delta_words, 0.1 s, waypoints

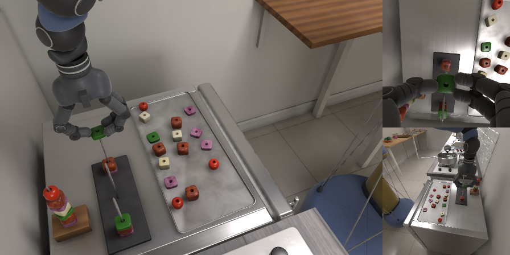R -222 529 467, 0 100 0, 93 0 37, 25, tips 0 -25 159, 15 22 160, -15 23 160. Camera 1548, -1 74 67, 100 1 0

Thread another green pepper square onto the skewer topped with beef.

R down 5 tipaway 0 close 14t500503499i500497499m500497499
